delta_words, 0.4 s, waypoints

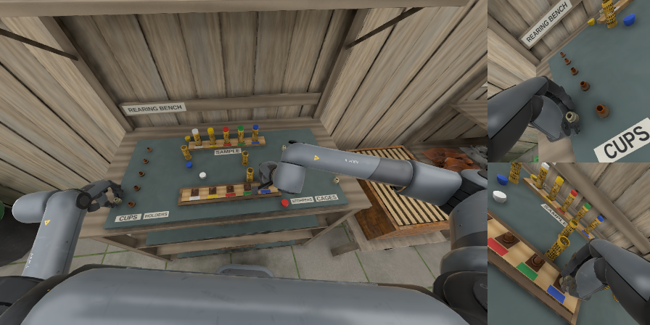R 81 555 322, 0 100 1, -19 -1 98, 6, tips 15 35 123, 24 55 124, 6 60 125, -14 43 56. L -488 579 262, 1 100 0, 10 0 -99, 27, tips 17 -25 124, 25 -68 125, 6 -68 125, -13 -40 66. Base. Head 3 53. Camera 620, 0 80 60, 100 0 0

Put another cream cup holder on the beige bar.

R up 6 tipaway 0 open 4t500497500i500503500m500503500r500500500 L right 1 tipleft 1 close 19t500490500i499511500m500510500r500500500 B500500500 E501500
